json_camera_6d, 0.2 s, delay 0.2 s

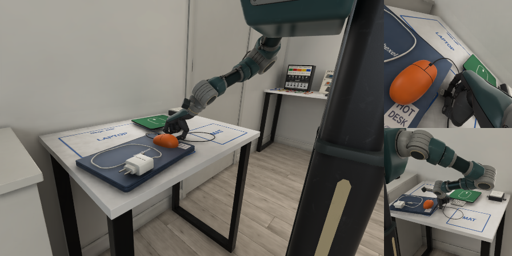R -65 49 756, -5 95 29, -89 -18 42, 3, tips 16 35 106, 19 62 108, 6 45 62, -10 43 56, -22 42 51. Base. Camera 1027, 5 -95 -30
{"arm": {"position": [-0.065, 0.049, 0.756], "rotation": [-0.454, 0.240, -0.858, -0.890, -0.178, 0.420], "gripper": 0.003, "thumb": [0.016, 0.035, 0.106], "index": [0.019, 0.062, 0.108], "middle": [0.006, 0.045, 0.062], "ring": [-0.010, 0.043, 0.056], "little": [-0.022, 0.042, 0.051]}, "base": [0.000, 0.000, 0.000]}

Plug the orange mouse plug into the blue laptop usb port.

{"arm": {"position": [-0.066, 0.050, 0.756], "rotation": [-0.557, 0.216, -0.802, -0.829, -0.205, 0.520], "gripper": 0.000, "thumb": [0.019, 0.058, 0.090], "index": [0.023, 0.038, 0.090], "middle": [0.006, 0.045, 0.062], "ring": [-0.010, 0.043, 0.055], "little": [-0.022, 0.042, 0.051]}, "base": [0.000, 0.000, 0.000]}
